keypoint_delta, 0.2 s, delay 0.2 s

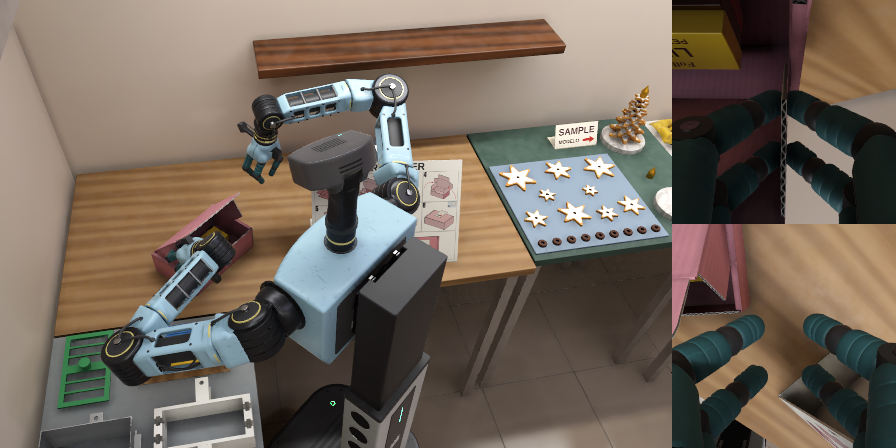R -169 1102 1206, -14 98 12, 62 -1 78, 22, tips 18 -19 131, 19 19 131, -19 20 131, -19 -19 131. L -373 1218 1002, -58 67 46, -61 1 -79, 0, tips 18 7 130, 19 -6 130, -19 -6 131, -19 7 130. Base. Camera 1351, 2 73 68, 100 -3 0

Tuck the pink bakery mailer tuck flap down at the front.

R496491501505502486510503494t500500500i500501500m500501500r500499500 L500501500500499500500499500t500485492i500524486m500526483r500479488 B500500500
